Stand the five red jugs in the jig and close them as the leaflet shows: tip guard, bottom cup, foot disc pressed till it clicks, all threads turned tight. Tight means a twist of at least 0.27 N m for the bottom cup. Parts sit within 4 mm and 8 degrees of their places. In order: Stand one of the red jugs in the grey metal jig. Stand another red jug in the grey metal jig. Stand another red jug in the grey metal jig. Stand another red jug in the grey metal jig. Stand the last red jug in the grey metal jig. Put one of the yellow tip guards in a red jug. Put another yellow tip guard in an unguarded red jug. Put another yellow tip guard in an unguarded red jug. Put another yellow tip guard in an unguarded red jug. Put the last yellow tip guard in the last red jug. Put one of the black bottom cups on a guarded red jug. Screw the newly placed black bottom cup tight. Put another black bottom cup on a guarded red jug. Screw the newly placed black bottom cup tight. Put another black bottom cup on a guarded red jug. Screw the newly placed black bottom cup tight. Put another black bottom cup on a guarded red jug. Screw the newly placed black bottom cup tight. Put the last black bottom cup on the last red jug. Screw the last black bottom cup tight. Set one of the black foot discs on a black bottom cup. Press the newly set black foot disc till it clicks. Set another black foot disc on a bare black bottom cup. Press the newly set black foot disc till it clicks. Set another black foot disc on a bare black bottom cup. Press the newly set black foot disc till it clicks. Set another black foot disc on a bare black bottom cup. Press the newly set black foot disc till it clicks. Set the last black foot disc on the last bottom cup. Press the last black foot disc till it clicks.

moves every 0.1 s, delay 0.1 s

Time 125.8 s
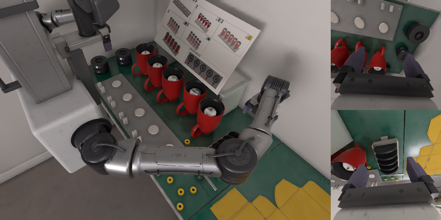C551 R594669377500600500559500419094e547628310 L417658491500600500441500581094e338632496

hold
R500499500 L500499500
R500496500e500496500 L500496500e500496500
R500492500e500491500 L500492500e500491500
R500488500e500487500 L500488500e500487500
R500484500e500484500 L500484500e500484500
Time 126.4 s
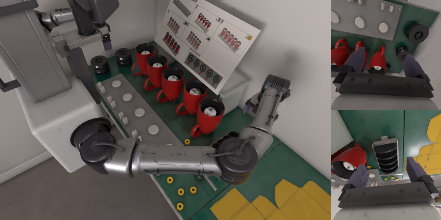C551 R594668377500600500559500419094e547626310 L417656491500600500441500581094e338630496

R500480500e500481500 L500480500e500481500
R500477500e500479500 L500477500e501479500
R500475500e500478501 L500476500e501478500
R500476500e500479501 L500477500e501479500
